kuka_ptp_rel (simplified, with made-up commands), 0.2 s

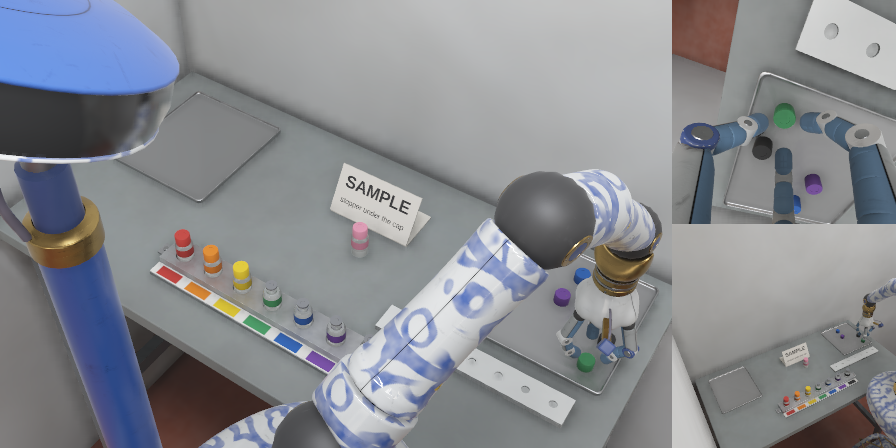R joints 28 42 14 95 -13 45 -88, 533 -159 54, 0 0 -100, 18 98 0, 35, tips 0 -25 146, 22 13 147, -22 12 146. Torso joints 574. Base. Camera -327 -278 1134, 57 39 -72, 55 -83 0

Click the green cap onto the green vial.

PTP_REL {A1 0.04, A2 0.09, A3 0.05, A4 -0.11, A5 0.01, A6 0.10, A7 -0.13}
